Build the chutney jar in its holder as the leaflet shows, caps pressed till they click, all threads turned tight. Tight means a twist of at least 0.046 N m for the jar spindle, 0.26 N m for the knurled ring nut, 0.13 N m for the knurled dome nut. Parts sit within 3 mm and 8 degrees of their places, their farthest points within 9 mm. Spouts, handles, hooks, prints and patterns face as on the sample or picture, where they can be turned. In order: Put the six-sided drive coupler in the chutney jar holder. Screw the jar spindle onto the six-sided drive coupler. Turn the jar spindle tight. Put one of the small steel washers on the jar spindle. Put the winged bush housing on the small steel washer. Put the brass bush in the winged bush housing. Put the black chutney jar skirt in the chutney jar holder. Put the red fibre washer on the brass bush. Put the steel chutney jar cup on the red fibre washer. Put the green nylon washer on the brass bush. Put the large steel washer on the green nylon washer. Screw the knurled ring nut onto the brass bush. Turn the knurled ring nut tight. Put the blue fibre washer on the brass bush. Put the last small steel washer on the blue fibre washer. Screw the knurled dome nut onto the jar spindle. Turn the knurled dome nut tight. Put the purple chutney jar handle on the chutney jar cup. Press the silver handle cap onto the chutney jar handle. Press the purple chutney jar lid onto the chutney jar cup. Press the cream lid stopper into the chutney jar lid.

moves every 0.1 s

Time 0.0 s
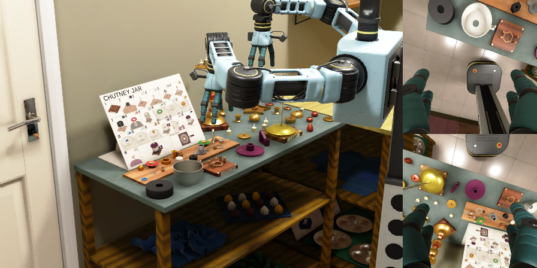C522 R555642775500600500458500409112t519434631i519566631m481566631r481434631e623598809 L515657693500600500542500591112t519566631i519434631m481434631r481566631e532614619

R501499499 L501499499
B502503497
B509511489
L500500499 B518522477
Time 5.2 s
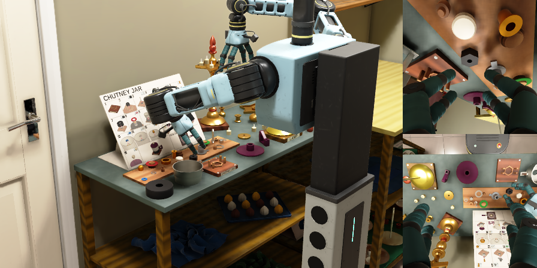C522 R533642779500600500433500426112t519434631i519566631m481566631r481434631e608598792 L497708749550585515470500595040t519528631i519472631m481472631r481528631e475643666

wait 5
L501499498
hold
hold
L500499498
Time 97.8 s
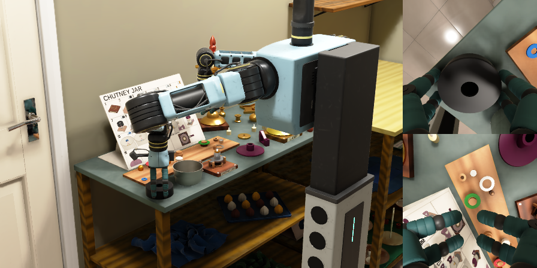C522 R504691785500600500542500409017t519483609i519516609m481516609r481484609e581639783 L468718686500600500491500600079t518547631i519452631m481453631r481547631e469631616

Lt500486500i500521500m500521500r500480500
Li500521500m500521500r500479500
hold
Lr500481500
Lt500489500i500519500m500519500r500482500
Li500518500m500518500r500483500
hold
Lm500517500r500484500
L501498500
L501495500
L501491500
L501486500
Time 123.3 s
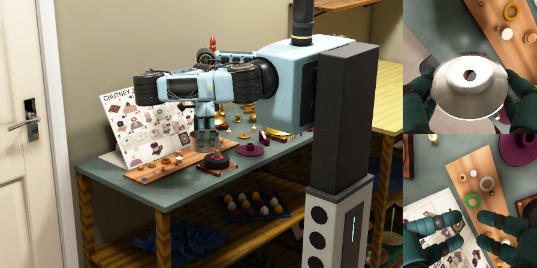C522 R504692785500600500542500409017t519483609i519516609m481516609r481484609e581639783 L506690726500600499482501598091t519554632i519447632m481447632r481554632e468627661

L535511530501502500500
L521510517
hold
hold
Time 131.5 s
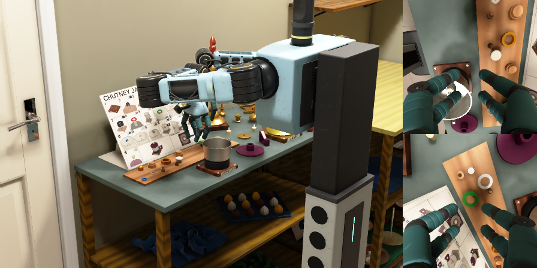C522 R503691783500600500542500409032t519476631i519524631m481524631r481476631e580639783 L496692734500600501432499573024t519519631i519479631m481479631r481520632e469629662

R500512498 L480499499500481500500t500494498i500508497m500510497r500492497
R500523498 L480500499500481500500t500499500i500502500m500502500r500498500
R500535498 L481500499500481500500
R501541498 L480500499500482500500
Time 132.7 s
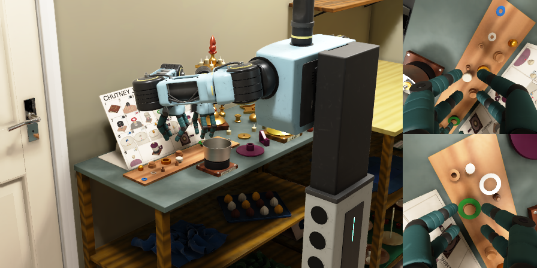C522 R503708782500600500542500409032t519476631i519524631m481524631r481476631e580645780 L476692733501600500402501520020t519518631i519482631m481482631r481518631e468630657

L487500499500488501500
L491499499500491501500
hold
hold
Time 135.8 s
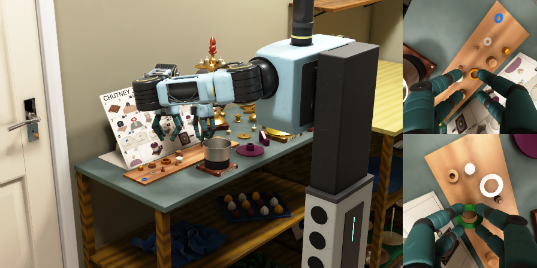C522 R503710782500600500542500409014t519485631i519515631m481516631r481484631e579646779 L472692733500600500400500508020t519518631i519482631m481482631r481518631e467630656

R509463464
R513461447
R517462433
R519468425
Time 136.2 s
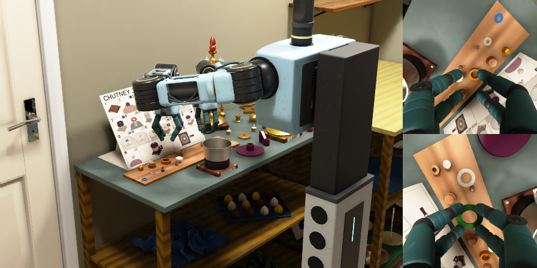C522 R506698768500600501542501409014t519485631i519515631m481516631r481484631e582644782 L472692733500600500400500508020t519518631i519482631m481482631r481518631e467630656

R520477421
R519487423
R518496429
R514507444
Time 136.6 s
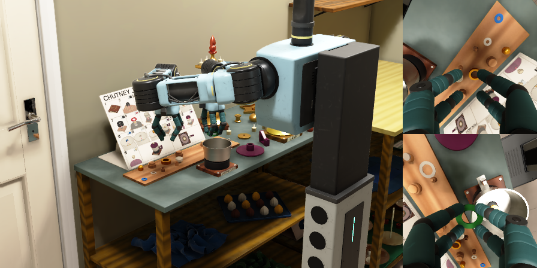C522 R512692744500600501542501409014t519485631i519515631m481516631r481484631e580646779 L472692733500600500400500508020t519518631i519482631m481482631r481518631e467630656

R511516461
R507520478
R504519490 L501500500
R502513496
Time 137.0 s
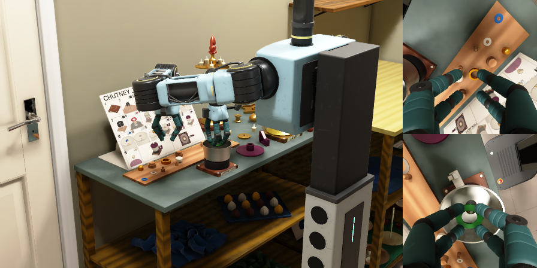C522 R515698735500600500542500409014t519485631i519515631m481516631r481484631e578650776 L472692733500600500400500508020t519518631i519482631m481482631r481518631e467630657

hold
R501502499
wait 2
R501500500
R501502500500500501500
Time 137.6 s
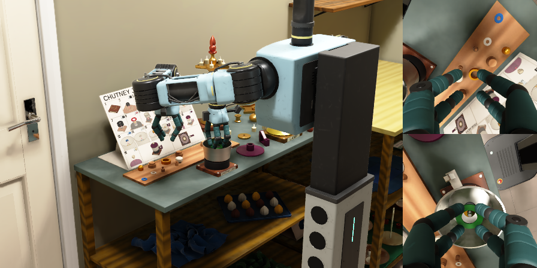C522 R515700734500600500542500409014t519485631i519515631m481516631r481484631e578650776 L472692733500600500400500508020t519518631i519482631m481482631r481518631e467630657

R501504500
R502506500499500502500
R502507500
R502507500
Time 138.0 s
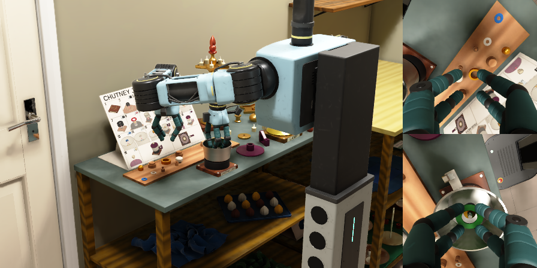C522 R515701734499600499542500409014t519485631i519515631m481516631r481484631e580651776 L472692733500600500400500508020t519518631i519482631m481482631r481518631e467630657

R501507500
R501507500
R501507499
R501505499
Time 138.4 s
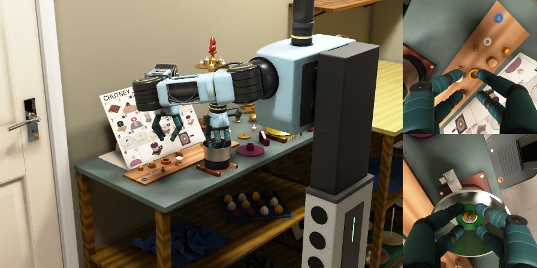C522 R515704735499600499542500409014t519485631i519515631m481516631r481484631e580652776 L472692733500600500400500508020t519518631i519482631m481482631r481518631e467630657

hold
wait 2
Ri500491497
Rt499503499i500494498m500494498r500507498
Rt499499500i500499499m500499499r500502499
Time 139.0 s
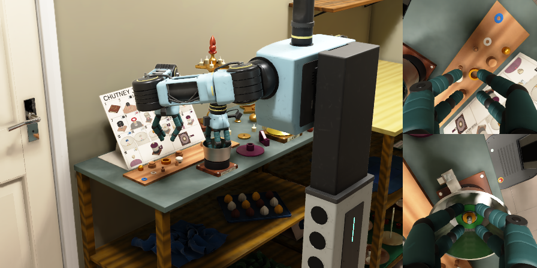C522 R515704734499600499542500409014t519485631i519515631m481516631r481484631e580652776 L472692733500600500400500508020t519518631i519482631m481482631r481518631e467630657

R501499500t500497500i500504500m500503500r500498500
Rt500496500i500505500m500504500r500497500
hold
hold
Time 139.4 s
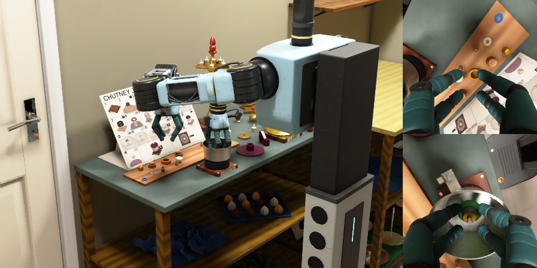C522 R515704734499600499542500409022t519481631i519519631m481519631r481481631e580652776 L472692733500600500400500508020t519518631i519482631m481482631r481518631e467630657

R501497500
R501493499
R501484499
R501474500
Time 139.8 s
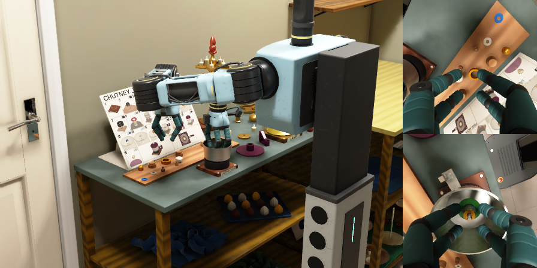C522 R515702734499600499542500409023t519480631i519520631m481520631r481481631e580652776 L472692733500600500400500508020t519518631i519482631m481482631r481518631e467630657

R502470504500503500500
R502472510500507500500t500499500i500501500m500501500r500499500
R503481527500518500500
R503489545500531499500r500499500
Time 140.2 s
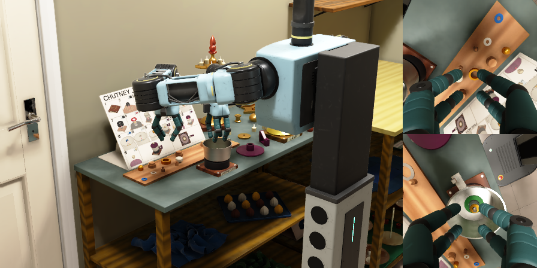C522 R515694739498600499533500405025t519480631i519520631m481520631r481480631e580649778 L472692733500600500400500508020t519518631i519482631m481482631r481518631e467630657

R504496564500544499500
R505501576500552499500
R506510581500555499500
R506520580501555499500
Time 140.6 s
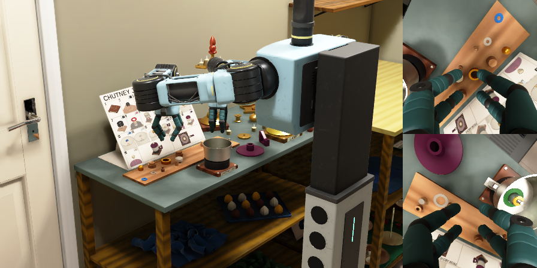C522 R516695762499600499478499402025t519479631i519521631m481520631r481480631e589648783 L472692733500600500400500508020t519518631i519482631m481482631r481518631e467630656

R506533566501546499500
R504543549501534500500
R503542528501520500500
R502534513
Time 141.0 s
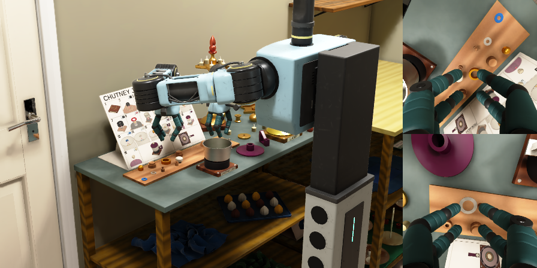C522 R517707778500600499444499417025t519479631i519521631m481520631r481480631e593650783 L472692733500600500400500508020t519518631i519482631m481482631r481518631e467630656

R501521503
hold
hold
hold
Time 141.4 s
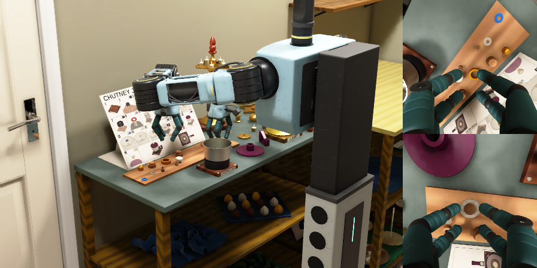C522 R517711779500600500443500418025t519479631i519521631m481520631r481480631e594652783 L472692733500600500400500508020t519518631i519482631m481482631r481518631e467630656

R501500499
hold
R501500499
R501503499
R501505499
R501507499
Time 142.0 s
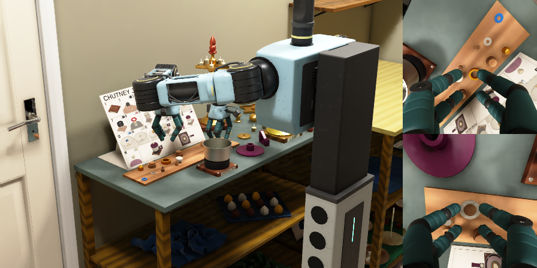C522 R517712778500600500443500418025t519479631i519521631m481520631r481480631e594652782 L472692733500600500400500508020t519518631i519482631m481482631r481518631e467630656

R501507499
R500506499
R500506499
R500506499
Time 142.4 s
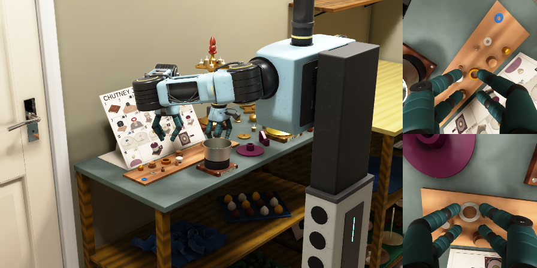C522 R517714778500600500443500418025t519479631i519521631m481520631r481480631e593653782 L472692733500600500400500508020t519518631i519482631m481482631r481518631e467630656

R501507500
R501507500
R501506500
R501506499
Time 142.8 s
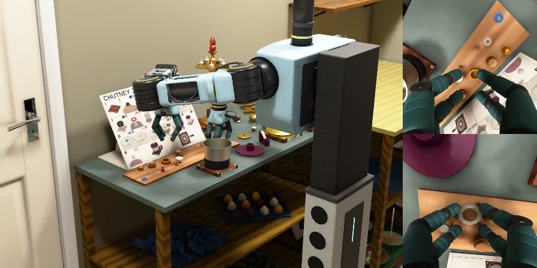C522 R517716778500600500443500418025t519479631i519521631m481520631r481480631e593654781 L472692733500600500400500508020t519518631i519482631m481482631r481518631e467630656

R501506499
R501507499
R501506499
hold
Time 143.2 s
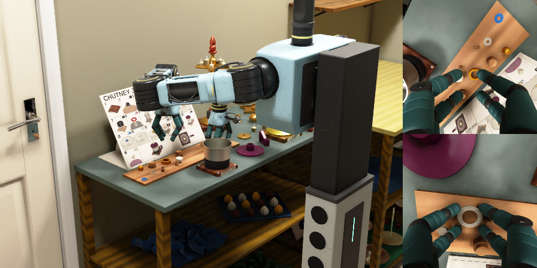C522 R517718778500600500443500418025t519479631i519521631m481520631r481480631e593654781 L473692733500600500400500508020t519518631i519482631m481482631r481518631e467630656

R501499499
hold
R501499500
hold
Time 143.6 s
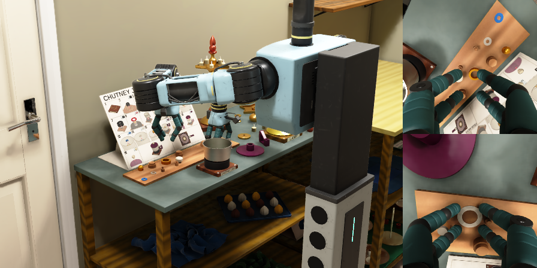C522 R517718778500600500443500418025t519479631i519520631m481520631r481480631e593654781 L472692733500600500400500508020t519518631i519482631m481482631r481518631e468630657

hold
hold
Rt500504500i500496500m500496500r500505500
hold
R501500499t500504500m500496500r500505500
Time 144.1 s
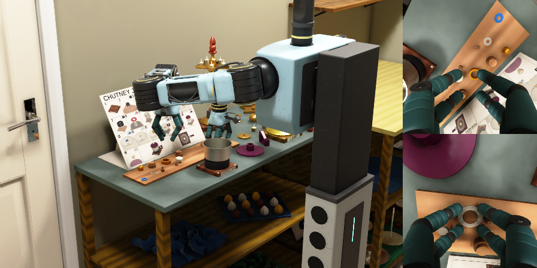C522 R517718778500600500443500418019t519483631i519518631m481517631r481483631e593654781 L472692733500600500400500508020t519518631i519482631m481482631r481518631e467630656

Rt500504500i500496500m500496500r500505500
Rt500504500i500496500m500496500r500505500
Rt500504500m500496500r500505500
Rt500504500i500496500m500496500r500506499
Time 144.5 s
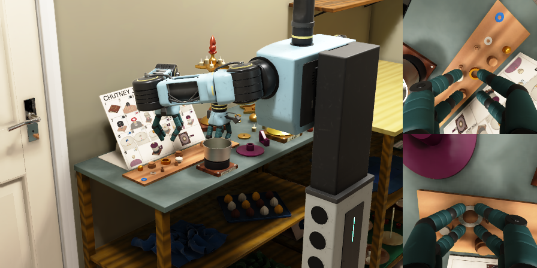C522 R517718779500600500443500418010t519487631i519514631m481513631r481486632e593654781 L473692733500600500400500508020t519518631i519482631m481482631r481518631e467630657

Rt500504500i500496500m500496500r500506499
Rt500499500i500496500m500501500r500506499
Rt500502499i500497499m500497499r500504499
Rt500505498i500492497m500492497r500509497
